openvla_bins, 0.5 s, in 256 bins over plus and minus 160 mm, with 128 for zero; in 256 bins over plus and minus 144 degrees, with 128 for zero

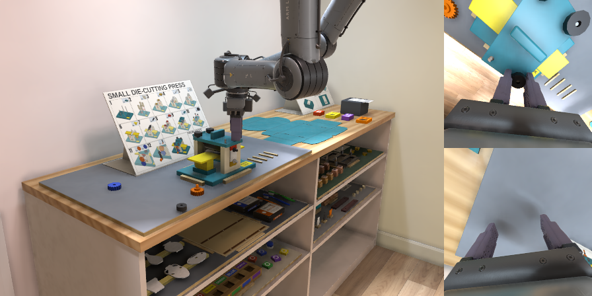R 50 -73 1628, 0 97 25, 3 25 -97, 79. L 45 -39 1246, 0 96 30, 16 -29 94, 26. Base. Camera 1307, 0 -96 -30

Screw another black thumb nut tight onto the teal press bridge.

128 128 128 128 128 128 214 128 128 128 128 172 142 0 128 128 128
